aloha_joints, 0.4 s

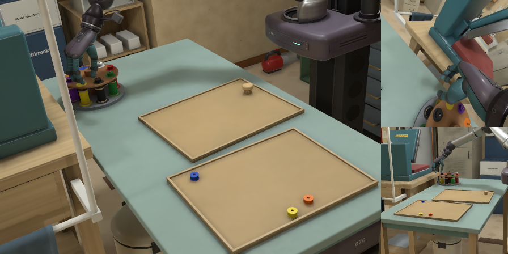R joints 40 61 35 60 -7 35 -42, 722 -192 915, 0 -1 -100, 95 30 0, 29, tips 15 24 124, 24 69 125, 6 69 125, -10 40 65, -21 39 59. Torso joints 676. Base. Camera 1058 1156 1501, -38 -77 -51, -87 49 -10
[0.695, 1.073, 0.606, 1.048, -0.126, 0.618, -0.736, 0.31, 0.015, 0.024, 0.124, 0.024, 0.069, 0.125, 0.006, 0.069, 0.125, -0.010, 0.040, 0.065, -0.021, 0.039, 0.059, 0.676, 0.000, 0.000, 0.000]

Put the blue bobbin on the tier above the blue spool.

[0.624, 0.990, 0.667, 1.261, -0.133, 0.541, -0.769, 0.31, 0.015, 0.025, 0.124, 0.024, 0.069, 0.125, 0.006, 0.069, 0.125, -0.010, 0.040, 0.065, -0.021, 0.039, 0.060, 0.676, 0.000, 0.000, 0.000]
